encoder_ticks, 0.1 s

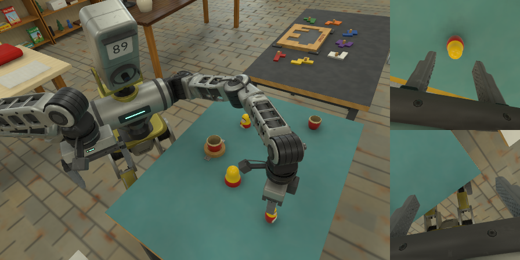R joints 148 31 -115 92 -42 98 -127, 377 -143 257, 0 0 -100, 0 -100 0, 110. L joints 110 20 -109 42 112 -96 -125, 596 224 115, 0 0 -100, -58 82 0, 53. Torso joints 238. Base. Camera 830 -73 730, -67 28 -69, 46 88 -10
3730,2405,737,3099,1565,3165,607,110,3302,2273,807,2523,3317,952,627,53,238,0,0,2048

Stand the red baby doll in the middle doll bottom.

3731,2405,737,3100,1565,3165,607,110,3284,2287,809,2549,3307,975,639,53,238,0,0,2048
